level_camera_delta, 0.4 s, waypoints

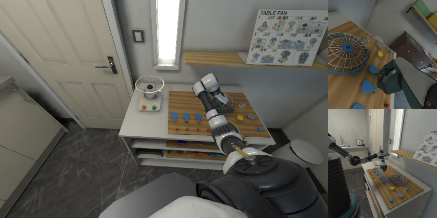R 359 572 540, 0 100 0, 99 0 -16, 7, tips 16 33 124, 24 55 126, 6 55 125, -10 42 56, -22 42 51. Base. Head -26 47. Camera 705, 0 74 67, 100 0 0

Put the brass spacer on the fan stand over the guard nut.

R376459562500453500493t501509498i499495498m500496498r500500500l500500500 B500500500
